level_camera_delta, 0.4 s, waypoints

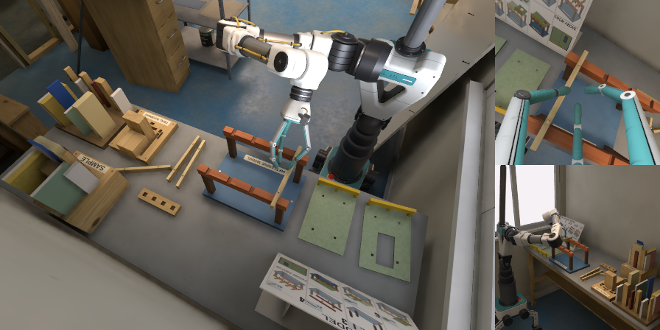R 74 692 423, -23 82 -52, -90 3 43, 30, tips 0 -21 199, 18 10 199, -18 11 199. Base. Camera 927, -4 85 52, 100 5 0

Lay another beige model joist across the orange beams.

R355520554503498500499t500500500i500500500m500500500 B500500500
